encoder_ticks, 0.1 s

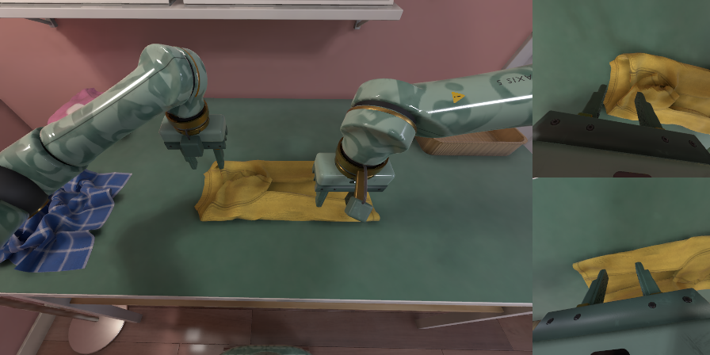R joints 117 38 -109 127 -118 90 -118, 414 -135 89, 9 0 -100, 0 100 0, 49. L joints 77 29 -60 104 121 -140 -62, 512 132 89, 10 -1 -100, 0 -100 1, 50. Torso joints 249. Base. Head 0 52. Camera 180 0 456, 62 0 -78, 0 -100 0
3375,2483,812,3494,707,3067,700,49,2923,2378,1367,3236,3421,461,1347,50,249,0,0,2048,2047,2635

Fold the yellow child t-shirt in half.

3370,2453,818,3483,707,3070,716,49,2922,2373,1370,3223,3418,460,1337,50,249,0,0,2048,2047,2635
